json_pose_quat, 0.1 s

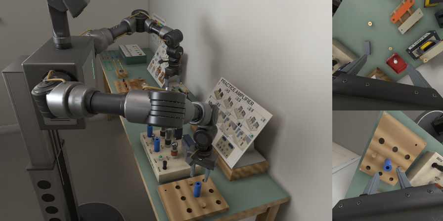R 571 -278 135, -1 0 -100, -85 53 1, 46. L 533 385 223, 0 0 -100, 67 74 0, 110. Base. Camera 353 -997 871, 9 85 -51, 100 -8 3
{"right": {"position": [0.571, -0.278, 0.135], "rotation": [0.003, 0.484, -0.875, -0.002], "gripper": 0.046}, "left": {"position": [0.533, 0.385, 0.223], "rotation": [0.002, -0.358, -0.934, 0.001], "gripper": 0.110}, "base": [0.000, 0.000, 0.000]}

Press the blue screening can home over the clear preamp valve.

{"right": {"position": [0.570, -0.278, 0.125], "rotation": [0.001, 0.484, -0.875, 0.000]}, "left": {"position": [0.532, 0.385, 0.223], "rotation": [0.002, -0.358, -0.934, 0.002]}}
